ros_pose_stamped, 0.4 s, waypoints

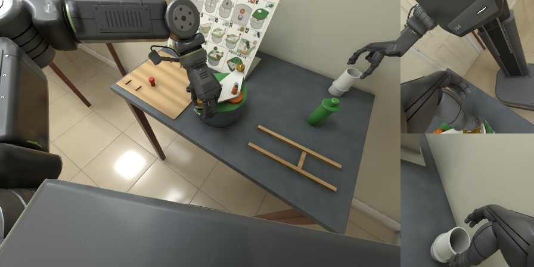R 686 -448 112, 0 0 -100, 98 20 0, 63, tips 13 2 104, 20 77 106, 5 77 105, -9 33 55, -18 33 50. L 393 58 136, 0 0 -100, 71 70 0, 40, tips 14 -11 104, 20 -64 105, 5 -63 105, -8 -34 56, -18 -33 49. Base. Head 10 60. Camera 117 14 487, 49 9 -87, 17 -98 0
right_pose: {position: {x: 0.6860, y: -0.4481, z: 0.1123}, orientation: {x: 0.631, y: 0.775, z: 0.000, w: 0.003}}
right_gripper: {position: 0.0629}
right_thumb: {thumb_x: 0.0127, thumb_y: 0.0015, thumb_z: 0.1044}
right_index: {index_x: 0.0199, index_y: 0.0769, index_z: 0.1055}
right_middle: {middle_x: 0.0051, middle_y: 0.0771, middle_z: 0.1054}
right_ring: {ring_x: -0.0087, ring_y: 0.0334, ring_z: 0.0554}
right_little: {little_x: -0.0177, little_y: 0.0330, little_z: 0.0501}
left_pose: {position: {x: 0.3930, y: 0.0582, z: 0.1361}, orientation: {x: -0.387, y: -0.922, z: -0.001, w: 0.001}}
left_gripper: {position: 0.0403}
left_thumb: {thumb_x: 0.0144, thumb_y: -0.0108, thumb_z: 0.1044}
left_index: {index_x: 0.0202, index_y: -0.0638, index_z: 0.1050}
left_middle: {middle_x: 0.0052, middle_y: -0.0635, middle_z: 0.1051}
left_ring: {ring_x: -0.0085, ring_y: -0.0339, ring_z: 0.0556}
left_little: {little_x: -0.0182, little_y: -0.0332, little_z: 0.0494}
base: {forward: 0.0000, left: 0.0000, turn_left: 0.000}
head: {pan: 0.176, tilt: 1.047}

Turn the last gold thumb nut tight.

right_pose: {position: {x: 0.6873, y: -0.4502, z: 0.1106}, orientation: {x: 0.631, y: 0.775, z: 0.000, w: 0.002}}
right_gripper: {position: 0.0630}
right_thumb: {thumb_x: 0.0126, thumb_y: 0.0015, thumb_z: 0.1044}
right_index: {index_x: 0.0206, index_y: 0.0771, index_z: 0.1055}
right_ring: {ring_x: -0.0088, ring_y: 0.0333, ring_z: 0.0554}
right_little: {little_x: -0.0174, little_y: 0.0330, little_z: 0.0502}
left_pose: {position: {x: 0.3959, y: 0.0545, z: 0.1352}, orientation: {x: -0.393, y: -0.919, z: 0.000, w: 0.000}}
left_gripper: {position: 0.0337}
left_thumb: {thumb_x: -0.0057, thumb_y: -0.0170, thumb_z: 0.1014}
left_index: {index_x: 0.0202, index_y: -0.0637, index_z: 0.1054}
left_middle: {middle_x: 0.0052, middle_y: -0.0637, middle_z: 0.1050}
left_ring: {ring_x: -0.0085, ring_y: -0.0340, ring_z: 0.0559}
left_little: {little_x: -0.0180, little_y: -0.0333, little_z: 0.0490}
base: {forward: -0.0001, left: -0.0001, turn_left: 0.000}
